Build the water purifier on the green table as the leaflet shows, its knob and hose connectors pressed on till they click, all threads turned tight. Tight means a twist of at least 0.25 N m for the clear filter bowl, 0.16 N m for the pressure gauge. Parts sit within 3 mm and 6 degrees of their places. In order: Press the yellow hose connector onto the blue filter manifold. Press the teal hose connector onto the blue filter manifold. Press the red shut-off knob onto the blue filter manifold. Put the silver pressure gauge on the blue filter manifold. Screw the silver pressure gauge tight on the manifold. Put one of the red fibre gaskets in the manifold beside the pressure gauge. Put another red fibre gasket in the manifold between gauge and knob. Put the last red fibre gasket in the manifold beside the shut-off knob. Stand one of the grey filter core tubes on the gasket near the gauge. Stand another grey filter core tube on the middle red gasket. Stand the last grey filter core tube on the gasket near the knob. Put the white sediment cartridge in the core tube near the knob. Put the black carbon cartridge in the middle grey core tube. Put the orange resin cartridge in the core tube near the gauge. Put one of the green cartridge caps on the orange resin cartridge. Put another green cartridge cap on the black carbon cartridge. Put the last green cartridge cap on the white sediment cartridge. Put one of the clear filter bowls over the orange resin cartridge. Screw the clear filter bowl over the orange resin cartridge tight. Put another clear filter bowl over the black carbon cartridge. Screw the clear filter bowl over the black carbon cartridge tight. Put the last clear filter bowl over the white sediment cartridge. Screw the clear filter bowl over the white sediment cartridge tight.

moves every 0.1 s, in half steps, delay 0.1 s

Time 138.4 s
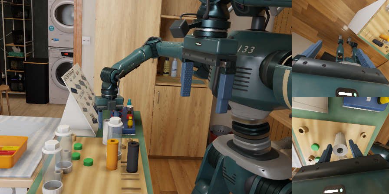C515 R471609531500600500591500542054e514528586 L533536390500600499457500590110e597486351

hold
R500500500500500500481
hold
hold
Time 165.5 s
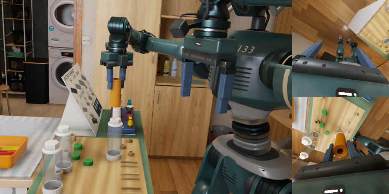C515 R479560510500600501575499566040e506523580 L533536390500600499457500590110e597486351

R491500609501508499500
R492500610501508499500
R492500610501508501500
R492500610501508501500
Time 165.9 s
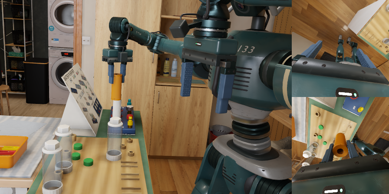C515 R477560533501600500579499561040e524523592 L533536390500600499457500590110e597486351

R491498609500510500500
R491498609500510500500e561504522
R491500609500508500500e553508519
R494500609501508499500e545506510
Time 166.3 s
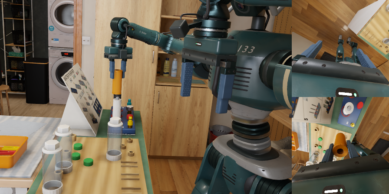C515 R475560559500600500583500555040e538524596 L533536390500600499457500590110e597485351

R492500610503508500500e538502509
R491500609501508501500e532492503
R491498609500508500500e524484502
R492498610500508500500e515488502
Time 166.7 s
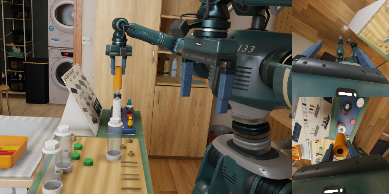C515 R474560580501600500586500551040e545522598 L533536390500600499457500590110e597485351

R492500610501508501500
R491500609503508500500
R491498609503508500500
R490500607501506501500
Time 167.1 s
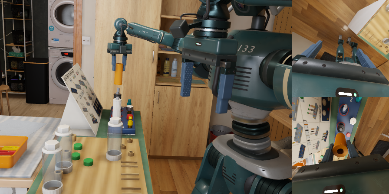C515 R472560606501600500589499545040e544521598 L533536390500600499457500590110e597485351

R490504596500504500500
R492510580501504499500e465504494
R493512555
R496514534501502501500
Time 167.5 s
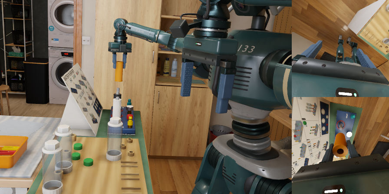C515 R471561623501600500591499542040e539521597 L533536390500600499457500590110e597485351

R497508514
R497502503
hold
hold
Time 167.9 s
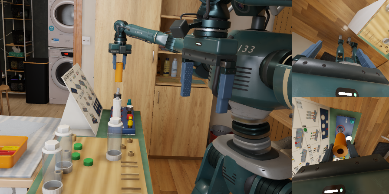C515 R471562626500600500591500542040e538521596 L533536390500600499457500590110e597485351

R500512500
R501526499
R501534499
R501534499
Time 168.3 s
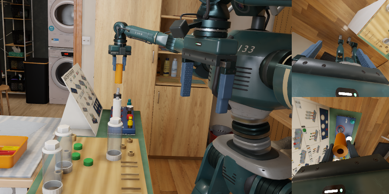C515 R471567626501600500591499542040e539521597 L533536390500600499457500590110e597485351

R500528500
R500520500501500501500
R500520500
R500526500
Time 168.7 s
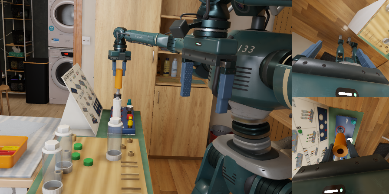C515 R471573626500600501591500542040e540522597 L533536390500600499457500590110e597485351

R500540500
R500552500
R499558499
R499560499e494510500
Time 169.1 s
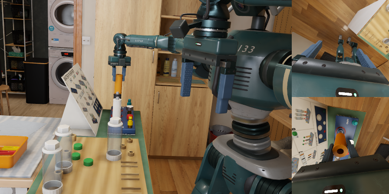C515 R471583626500600500591500542040e540522597 L533536390500600499457500590110e597485351

R500558500e493512501
R500556500e492508500
R500550500e489504500
R500540500e489504500
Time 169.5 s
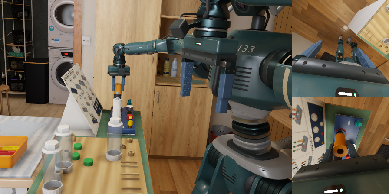C515 R471594626500600500591500542040e538524597 L533536390500600499457500590110e597485351

R500526500e492502500
R500516500e494502500
R501508501e496500501
Re499500501
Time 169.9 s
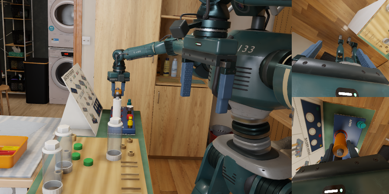C515 R471599626500600500591500542040e537524596 L533536390500600500457500590110e597485351

hold
R500506500
hold
R500510500
R500512500
hold
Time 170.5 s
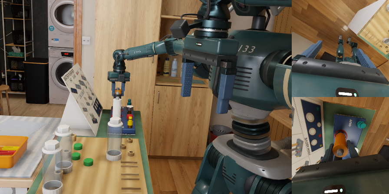C515 R471599626499600500591500542040e537524596 L533536389500600500457500590110e597485351

hold
R500516500
R500520500
hold
hold
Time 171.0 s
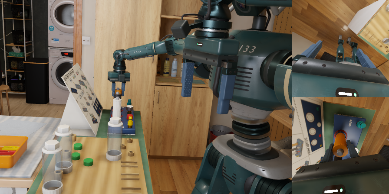C515 R471599626499600500591501542040e537524596 L534537389500600500457500590110e597485351

hold
R500524500
R500526500
hold
hold
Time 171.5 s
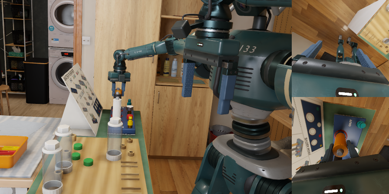C515 R471599626498600501591501542040e537524596 L534537389499600500457500590110e597485351

R499530501
R499534501
hold
hold
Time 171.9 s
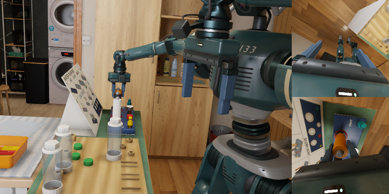C515 R471601625499600500591501542040e537524596 L534537389500600500457500590110e597485351

hold
hold
R499510501
R497500500500500500500
R499496501499500499500
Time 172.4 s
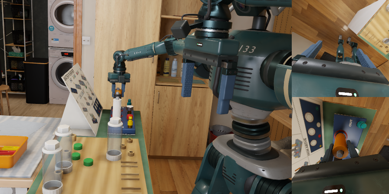C515 R471601626499600500591501542040e537524596 L533536390500600499457501590110e597485351

R500496500500500497500
hold
hold
hold
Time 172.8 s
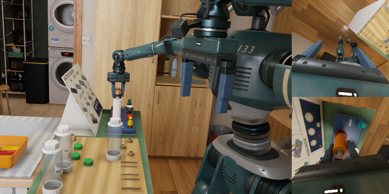C515 R471600626501600500591499542040e536524596 L533536390500600499457500590110e597485351

hold
R500500500
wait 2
R501504499
R501506499
R501506501
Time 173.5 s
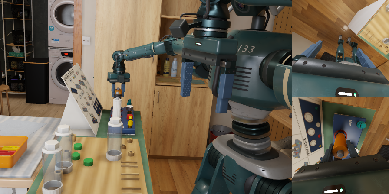C515 R471601625501600500591499542040e536524596 L533536390500600499457500590110e597485351

hold
R500502500
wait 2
R500502500500500500512
hold
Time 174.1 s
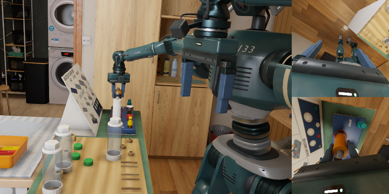C515 R471601626501600500591499542040e536524596 L533536390500600499457500590110e597485351

R500502500
hold
R500494500
R497482500
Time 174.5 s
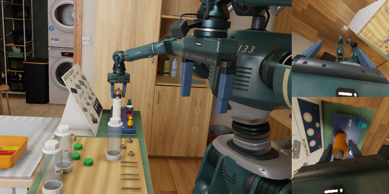C515 R471600626501600500591499542052e536524596 L533536390500600499457500590110e597485351

R497464500
R500448497e515498505
R504438483e524500505
R505434461
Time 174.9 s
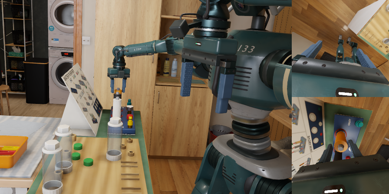C515 R471589623500600500591499542052e540524597 L533536390500600499457500590110e597485351

R506448438500500500503
R506468421
R506490418
R506502429
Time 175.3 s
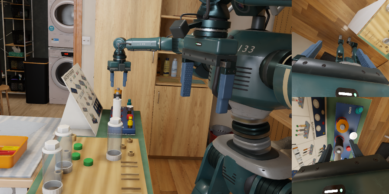C515 R473583607500600501591499542055e546522598 L533536390500600499457500590110e597485351

R504512451497500500500e507506502
R503518473
R500518489
hold
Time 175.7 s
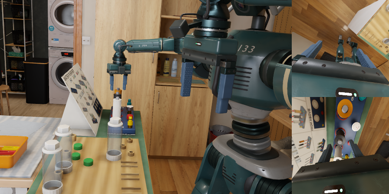C515 R473586602501600500591499542055e547522598 L533536390500600499457500590110e597485351

hold
R500500500
hold
R500506500496500498500
R497514503492500497500
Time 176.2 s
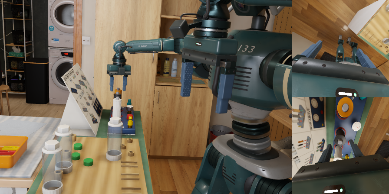C515 R473587602501600499591500542055e547522598 L533536390500600499457500590110e597485351

R496520504490500495500
R499526501
R501534501
R501542501499500499500
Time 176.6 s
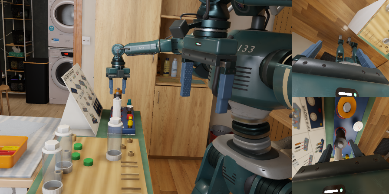C515 R473593602503600494591499542055e544523598 L533536390500600499457500590110e597485351

R500542500
R500534500
R500520500
R500508500
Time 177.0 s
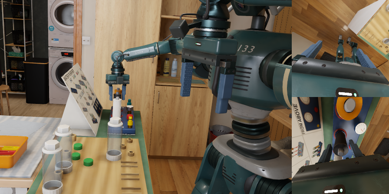C515 R473599602504600493591499542055e542523597 L533536390500600499457500590110e597485351

hold
hold
R500500500501500501480
hold
hold
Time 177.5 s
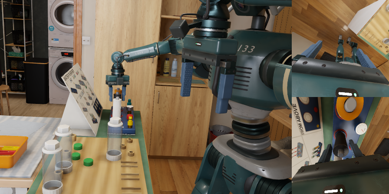C515 R473600602503600494591500542049e542523597 L533536390500600499457500590110e597485351

hold
hold
hold
R500500500500500500495
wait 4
R500498500
R500496500
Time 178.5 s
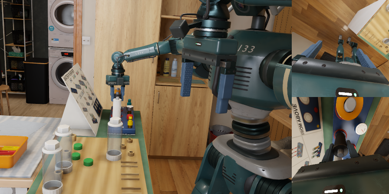C515 R473599602503600494591499542039e542523597 L533536390500600499457500590110e597485351

R501496499506500503500
R503498497511500506500
R503498497510500505500
hold
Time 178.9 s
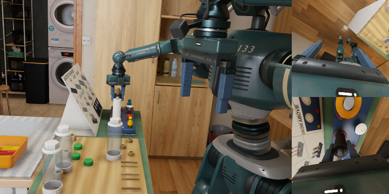C515 R473599602500600500591500542039e544522598 L533536390500600499457500590110e597485351

hold
hold
hold
R500500497
R500504497
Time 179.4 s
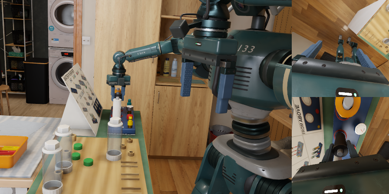C515 R473599602500600500591500542039e544522598 L533536390500600499457500590110e597485351

R501506499
R500504500
hold
hold
R500502500500500500512
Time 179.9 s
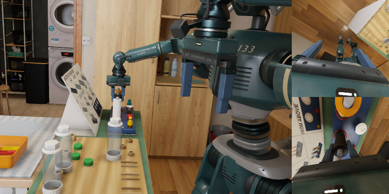C515 R473600602501600500591500542039e544522598 L533536390500600499457500590110e597485351

hold
hold
hold
R500492500
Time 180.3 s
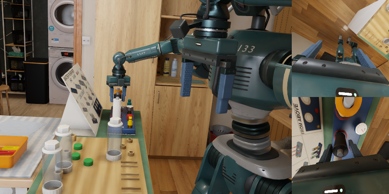C515 R473600602501600500591500542051e544522598 L533536390500600499457500590110e597485351

R500480500e507506502
R500460500
R499442499
R495432483500502500500
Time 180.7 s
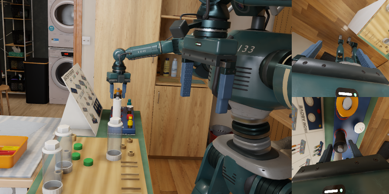C515 R473592602500600500591500542051e546522598 L533536390500600499457500590110e597485351

R486432458500506500500
R477450434500510500500
R471476415500514500500
R469494404499518499500e459510494
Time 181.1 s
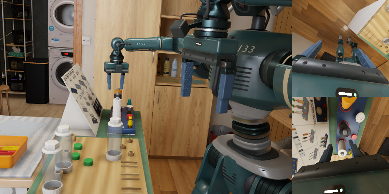C515 R469581589500600500594500535051e543521597 L533536390500600499457500590110e597485351

R469500401499520499500
R467500402500520500500
R467500402500520500500
R467502402500522500497
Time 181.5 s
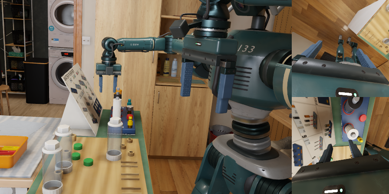C515 R461581565501600500598499519050e531523595 L533536390500600499457500590110e597485351

R467504402500522500500
R469514407500522500500
R470530408499522501500
R474546415499520501500
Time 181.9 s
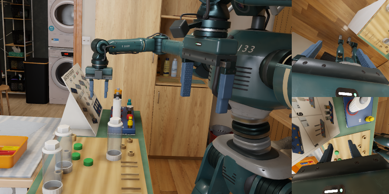C515 R455585548501600501600499505048e517525588 L533536390500600499457500590110e597485351

R475560422500516500500
R476566427499516499500
R476568430499514501500
R476570430499514501500e448520452
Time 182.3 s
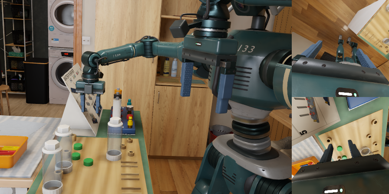C515 R449600530501600500600499492048e505529580 L533536390500600499457500590110e597485351

R478570428500514500500e449522447
R477564434500512500500e454524447
R480554443500508500500e463524450
R485542454499506501500e472518461
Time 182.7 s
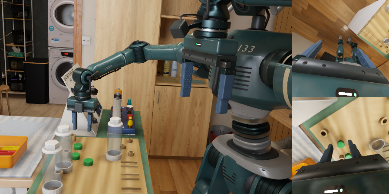C515 R445612518502600500599499485048e495534568 L533536390500600499457500590110e597485351

R490530468499506501500
R495518483
hold
hold
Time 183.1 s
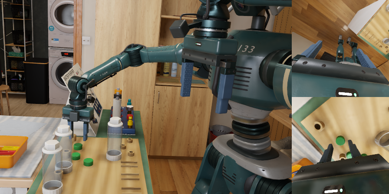C515 R444616513501600500598499482048e492536564 L533536390500600499457500590110e597485351

hold
R500508500
R500518500
R500530500
R500534500
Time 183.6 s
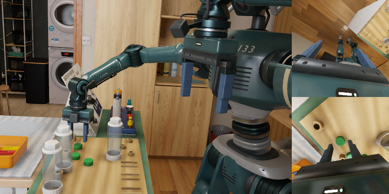C515 R444619513501600500598499482048e492537563 L533536390500600499457500590110e597485351

R500530500
R500520500
R500510500501500501500
hold
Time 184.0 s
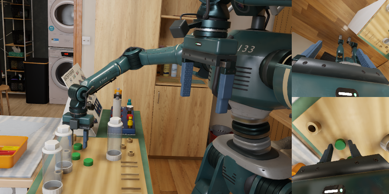C515 R444624513501600500598499482048e492539562 L533536390500600499457500590110e597485351

hold
R500500500500500500479
hold
hold
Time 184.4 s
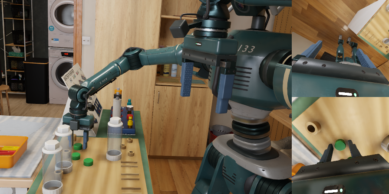C515 R444625513501600500598500482038e492539562 L533536390500600499457500590110e597485351

hold
hold
hold
R500500500500500500493
R500500500500500500504
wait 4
R500486503
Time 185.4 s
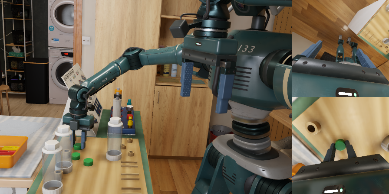C515 R444624513501600500598499482033e492539562 L533536390500600499457500590110e597485351

R501470507
R505452520
R508440533500502500500
R512430551500504500500
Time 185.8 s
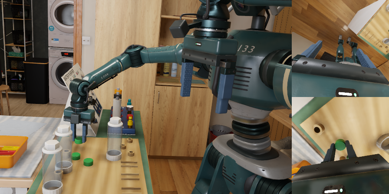C515 R445615517500600500598500481033e494535567 L533536390500600499457500590110e597485351

R516424564500506500500
R517424572499506499500
R518424573500506497500
R518424573501506499500
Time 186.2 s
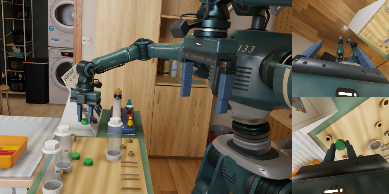C515 R448599532500600500597500477033e504529579 L533536390500600499457500590110e597485351

R518426573500506500500
R518430576500506500500
R519438580501508499500
R522454589501510499500
